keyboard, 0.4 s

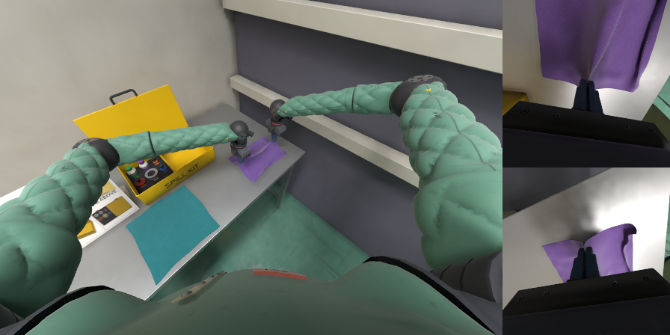R 135 694 744, 0 100 0, 61 1 -79, 2. L -55 695 580, 0 100 1, 61 1 -79, 2. Base. Head -5 52. Camera 753, 0 79 61, 100 0 0

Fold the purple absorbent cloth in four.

R> a4 r86 w16 e3 x2 L> a14 r86 w30 e2 x1
